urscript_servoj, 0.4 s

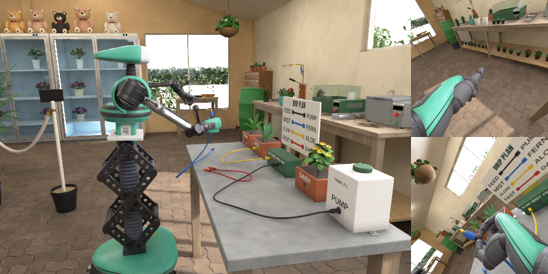R joints 14 99 -44 117 54 40 113, 436 -250 1102, 17 99 3, 98 -17 3, 0, tips 16 36 108, 19 51 109, 7 45 62, -10 43 56, -22 42 51. L joints 81 103 -72 124 61 -67 91, 437 455 1098, 31 -21 -93, -57 -82 0, 0, tips 65 -96 80, 22 -56 84, 5 -57 88, -12 -53 84, -29 -50 73. Torso joints 314. Base. Camera 91 -1709 1324, 20 96 -21, 98 -21 -2
servoj([0.2367, 1.7271, -0.7679, 2.0450, 0.9361, 0.7002, 1.9712]) # right
rq_move(255) # right
set_thumb([0.016, 0.036, 0.108]) # right
set_index([0.019, 0.051, 0.109]) # right
set_middle([0.007, 0.045, 0.062]) # right
set_ring([-0.010, 0.043, 0.056]) # right
set_little([-0.022, 0.042, 0.051]) # right
servoj([1.4140, 1.7982, -1.2619, 2.1654, 1.0695, -1.1765, 1.5831]) # left
rq_move(255) # left
set_thumb([0.065, -0.096, 0.080]) # left
set_index([0.022, -0.056, 0.084]) # left
set_middle([0.005, -0.057, 0.088]) # left
set_ring([-0.012, -0.053, 0.084]) # left
set_little([-0.029, -0.050, 0.073]) # left
set_torso([0.314])
set_base([0.000, 0.000, 0.0000])

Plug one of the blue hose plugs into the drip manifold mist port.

servoj([0.2709, 1.5243, -0.6042, 1.9486, 0.4599, 0.3326, 2.3023]) # right
rq_move(254) # right
set_thumb([0.021, 0.061, 0.090]) # right
set_index([0.025, 0.029, 0.090]) # right
set_middle([0.007, 0.045, 0.063]) # right
servoj([1.4140, 1.7991, -1.2621, 2.1658, 1.0698, -1.1756, 1.5831]) # left
set_index([0.022, -0.057, 0.084]) # left
set_little([-0.030, -0.049, 0.072]) # left
set_base([0.000, 0.000, 0.0006])
